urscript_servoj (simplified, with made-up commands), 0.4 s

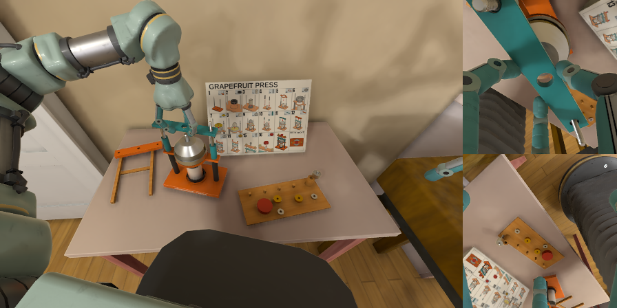R joints 125 73 -93 121 -121 143 46, 333 -370 340, 0 0 -100, -64 77 0, 142, tips 0 -82 147, 71 41 147, -71 41 147. L joints 103 47 -87 108 -123 120 19, 482 233 267, 8 0 -100, 100 -4 8, 42, tips 0 27 150, 26 -15 147, -27 -14 147. Torso joints 325. Base. Camera 103 15 599, 67 14 -73, 20 -98 0
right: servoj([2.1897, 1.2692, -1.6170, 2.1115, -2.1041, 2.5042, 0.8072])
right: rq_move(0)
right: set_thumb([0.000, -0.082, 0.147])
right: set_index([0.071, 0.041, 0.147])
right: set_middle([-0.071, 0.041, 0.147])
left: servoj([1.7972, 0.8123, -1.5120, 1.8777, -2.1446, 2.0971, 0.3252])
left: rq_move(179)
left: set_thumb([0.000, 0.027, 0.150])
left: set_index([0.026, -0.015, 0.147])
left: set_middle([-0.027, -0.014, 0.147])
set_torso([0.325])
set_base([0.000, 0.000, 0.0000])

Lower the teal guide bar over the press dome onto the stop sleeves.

left: servoj([1.7577, 0.8196, -1.5122, 1.8955, -2.1607, 2.0663, 0.3489])
left: rq_move(205)
left: set_thumb([0.000, 0.019, 0.148])
left: set_index([0.024, -0.009, 0.145])
left: set_middle([-0.023, -0.008, 0.145])
